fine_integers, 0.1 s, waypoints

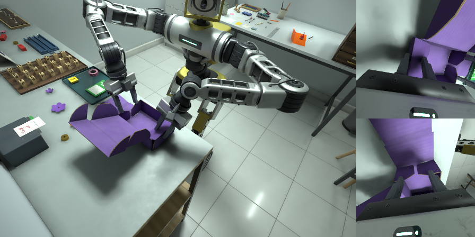R 445 -44 73, 0 27 -96, -100 4 1, 64. L 458 141 68, 31 -26 -92, -4 -97 26, 31. Base. Camera 820 420 618, -59 -36 -72, -59 80 9
44524,-4358,7333,-20352,21142,2912,6377,45821,14066,6809,28404,53,4579,3140,0,0,0

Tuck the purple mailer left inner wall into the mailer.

44812,-4463,6373,-20417,21177,2736,6468,46024,14465,6809,27374,219,3591,3000,42,3,0
